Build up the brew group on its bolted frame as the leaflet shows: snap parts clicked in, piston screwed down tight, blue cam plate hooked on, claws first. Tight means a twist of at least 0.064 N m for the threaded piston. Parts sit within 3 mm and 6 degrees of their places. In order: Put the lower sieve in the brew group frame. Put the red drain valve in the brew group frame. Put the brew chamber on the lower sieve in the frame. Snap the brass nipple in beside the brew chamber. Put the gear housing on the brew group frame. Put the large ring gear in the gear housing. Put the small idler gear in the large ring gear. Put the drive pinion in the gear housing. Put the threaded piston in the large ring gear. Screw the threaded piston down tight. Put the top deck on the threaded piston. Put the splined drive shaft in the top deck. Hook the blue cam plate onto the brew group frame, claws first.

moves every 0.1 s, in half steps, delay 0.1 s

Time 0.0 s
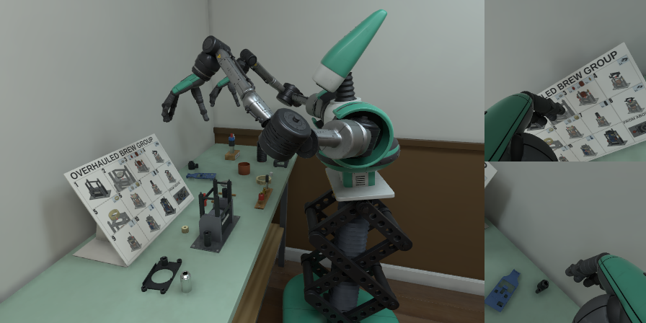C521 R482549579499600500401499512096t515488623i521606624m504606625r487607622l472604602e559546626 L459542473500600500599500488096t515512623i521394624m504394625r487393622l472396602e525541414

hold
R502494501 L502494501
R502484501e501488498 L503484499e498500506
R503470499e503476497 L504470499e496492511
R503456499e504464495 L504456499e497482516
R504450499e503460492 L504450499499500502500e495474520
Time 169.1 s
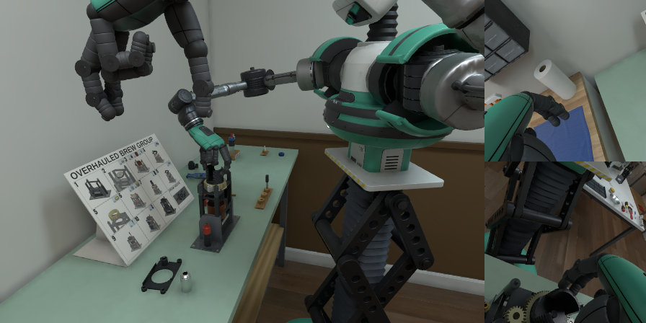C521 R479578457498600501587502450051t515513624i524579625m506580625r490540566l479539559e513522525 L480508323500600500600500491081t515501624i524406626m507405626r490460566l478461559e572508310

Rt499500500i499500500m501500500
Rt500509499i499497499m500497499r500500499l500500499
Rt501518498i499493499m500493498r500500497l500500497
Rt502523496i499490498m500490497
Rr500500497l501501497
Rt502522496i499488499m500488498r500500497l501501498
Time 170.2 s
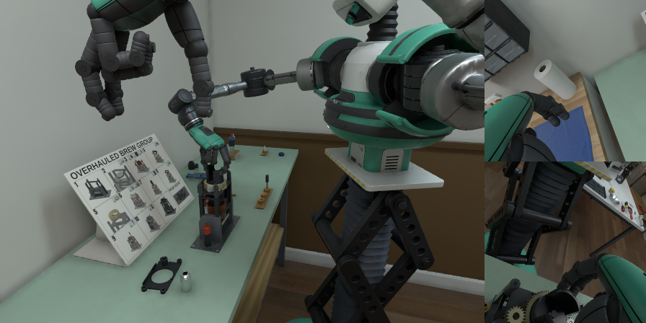C521 R479578457498600501587502450046t515515624i524576626m506577626r490540559l479540553e513522525 L480508323500600500600500491081t515501624i524406626m507405626r490460566l478461559e572508310

R500500500500536500500l500501498
R498502499500562500500r499501498
R498502499500582500500
R497504501500592500500e545492564
R496504501500594500500r500502499
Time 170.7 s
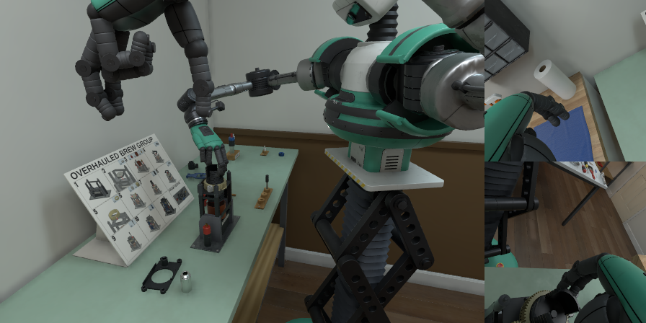C521 R479578456499600502555502416046t516515624i524576625m506577625r490541556l478541551e517523533 L480508324500600500600500491081t515501624i524406626m507405626r490460566l478461559e572508310

R496504501502594501500
R496504501502594501500
R495504502499594502500
R495504502499594502500
R495504502500594500500
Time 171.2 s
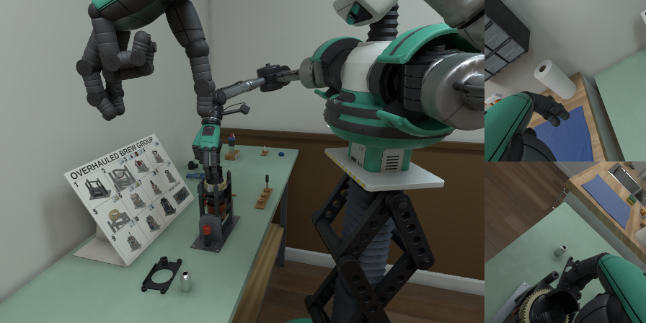C521 R479579456500600502477502403046t517515624i524576625m507576625r490543556l478541551e528520546 L480508323500600500600500491081t515501624i524406626m507405626r490460566l478461559e572508310

R495504502502594501500e509490510
R494504504502596501500
R494504504502596501500t498523495
R494504504500596500500
R494504506502596501500
